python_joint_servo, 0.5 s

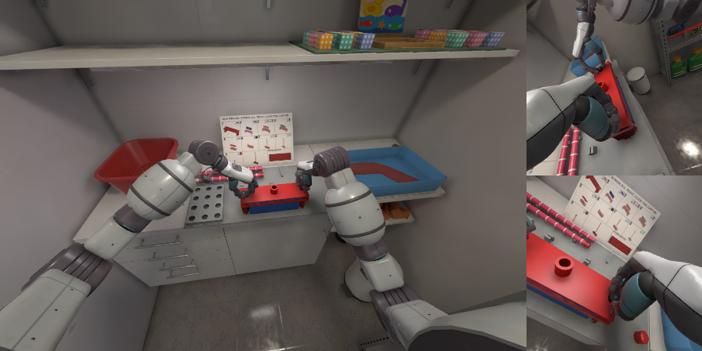R joints 25 23 -7 117 19 -93 15, 636 -261 992, 0 0 -100, 100 1 0, 19, tips 15 36 152, 31 76 154, 6 77 155. L joints 53 29 -47 100 74 -79 -35, 618 3 994, 1 0 -100, -8 100 0, 4, tips 17 -44 152, 30 -57 148, 5 -82 157. Torso joints 565. Base. Head -8 42. Camera 115 -12 1552, 74 -10 -67, -14 -99 0
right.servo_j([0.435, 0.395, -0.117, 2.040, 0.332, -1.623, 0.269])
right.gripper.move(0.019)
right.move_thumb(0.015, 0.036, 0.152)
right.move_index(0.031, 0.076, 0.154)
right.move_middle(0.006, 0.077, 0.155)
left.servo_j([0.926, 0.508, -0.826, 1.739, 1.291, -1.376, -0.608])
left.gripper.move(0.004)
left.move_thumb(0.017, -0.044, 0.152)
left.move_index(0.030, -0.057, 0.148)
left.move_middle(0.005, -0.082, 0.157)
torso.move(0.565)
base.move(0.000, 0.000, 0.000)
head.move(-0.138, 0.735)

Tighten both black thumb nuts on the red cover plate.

right.servo_j([0.435, 0.392, -0.118, 2.040, 0.323, -1.627, 0.278])
right.gripper.move(0.033)
right.move_thumb(0.018, 0.029, 0.153)
right.move_index(0.031, 0.085, 0.154)
right.move_middle(0.006, 0.087, 0.155)
left.servo_j([0.926, 0.508, -0.827, 1.738, 1.289, -1.376, -0.605])
left.gripper.move(0.021)
left.move_thumb(0.019, -0.035, 0.152)
left.move_index(0.030, -0.070, 0.151)
left.move_middle(0.005, -0.089, 0.155)
